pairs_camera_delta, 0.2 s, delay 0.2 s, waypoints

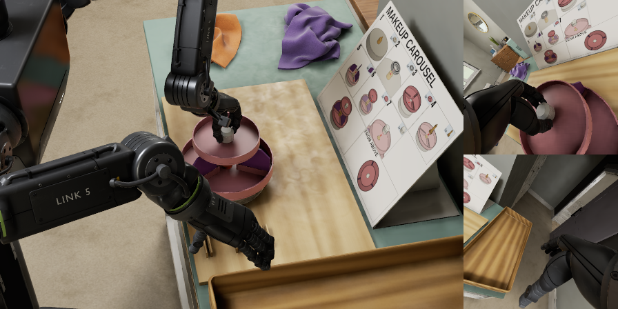R -2 132 1045, 0 71 70, 100 6 -5, 81, tips 13 -10 103, 18 89 104, 3 90 105, -11 90 102, -24 88 86. L -13 -45 1551, 0 71 70, -58 57 -58, 24, tips 13 -20 104, 20 -57 105, 5 -55 105, -9 -34 55, -18 -33 49. Base. Camera 1205, 0 -71 -70

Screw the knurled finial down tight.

R: position x=+0 y=+0 z=+0 rotation rx=-0.1 ry=+0.1 rz=+0.0 | L: position x=+0 y=+0 z=+0 rotation rx=-0.8 ry=+32.9 rz=+33.6 grip=-15 thumb thumb_x=+1 thumb_y=-15 thumb_z=-4 index index_x=-1 index_y=+9 index_z=-2 middle middle_x=+0 middle_y=+7 middle_z=-2 ring ring_x=+0 ring_y=+0 ring_z=-4 little little_x=+1 little_y=+0 little_z=-3 | base forward=+0 left=+0 turn_left=+0.0
